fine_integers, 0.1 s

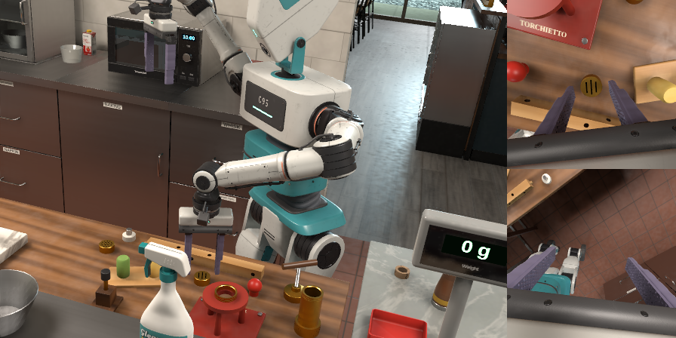R 365 -246 404, 0 0 -100, 0 -100 0, 128. L 465 245 42, 0 0 -100, 89 -45 0, 62. Camera 1078 1268 885, -53 -73 -42, -83 55 9
36531,-24646,40423,-31414,23,-15,12800,46522,24463,4208,26716,16511,-15,6178

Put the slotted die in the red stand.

36541,-24628,40427,-31414,44,-14,12800,46523,24466,2808,26713,16481,-6,5447
